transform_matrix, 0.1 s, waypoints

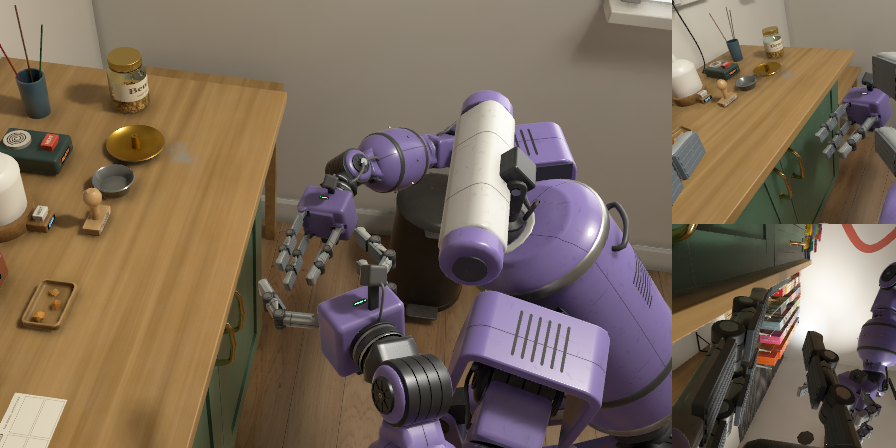R 452 -53 371, 22 97 -11, -95 24 21, 37. L 415 145 607, 54 -81 -21, -83 -56 4, 128. Camera 353 826 1377, 4 -70 -71, -99 -12 7
right matrix: -0.227 -0.949 0.218 0.452 -0.056 0.237 0.970 -0.053 -0.972 0.208 -0.107 0.371; gripper: 0.037
left matrix: 0.149 -0.826 0.544 0.415 -0.154 -0.562 -0.812 0.145 0.977 0.037 -0.211 0.607; gripper: 0.128

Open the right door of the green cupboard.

right matrix: -0.096 -0.914 0.395 0.458 0.033 0.394 0.919 -0.075 -0.995 0.101 -0.008 0.308
left matrix: 0.149 -0.825 0.545 0.415 -0.154 -0.564 -0.811 0.145 0.977 0.037 -0.212 0.607
